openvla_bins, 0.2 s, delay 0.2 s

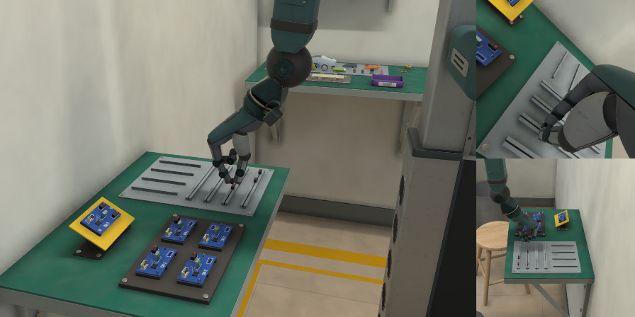R -11 35 846, 9 92 39, -94 -5 33, 0, tips 15 38 125, 16 56 126, 6 44 71. Base. Camera 427, 0 -91 -41

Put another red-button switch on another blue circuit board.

128 128 128 128 128 128 0 128 128 128 128 128 128 128 128 128 164 128 128
